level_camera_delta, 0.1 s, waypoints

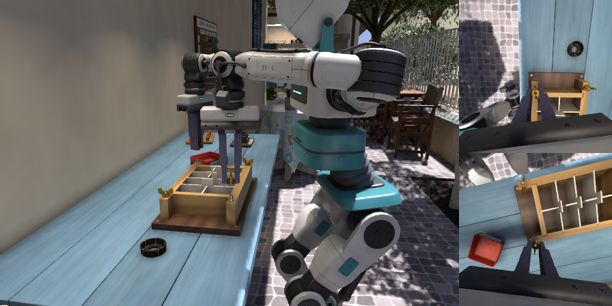R -109 272 1088, 0 100 0, -53 0 -85, 18. L 0 271 770, 0 100 -1, -100 0 2, 18. Base. Camera 403, 0 26 96, 100 1 0

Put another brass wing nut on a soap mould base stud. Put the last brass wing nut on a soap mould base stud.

R501507497500517500482 L502508498500517500482 B500500500
